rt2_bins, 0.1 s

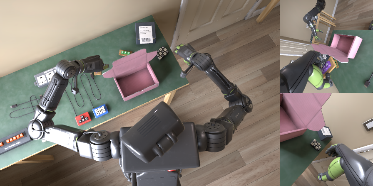R 492 -197 137, 16 -13 -98, 81 58 5, 73, tips 15 3 125, 21 91 126, 4 91 125, -12 92 122, -28 93 108. L 445 252 239, 48 1 -88, -1 100 0, 19, tips 17 -23 107, 18 -69 107, 6 -45 64, -10 -43 57, -22 -42 52. Base. Camera -19 60 1349, 26 0 -96, -8 -100 -2

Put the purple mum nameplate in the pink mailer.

0 128 128 128 128 128 128 61 128 128 128 128 128 128 128 128 128 128 128 128 128 128 128 116 117 122 128 128 138 244 128 128 128 128 128 128 128 128 128 128 128 128 128 128 128 128 128 128
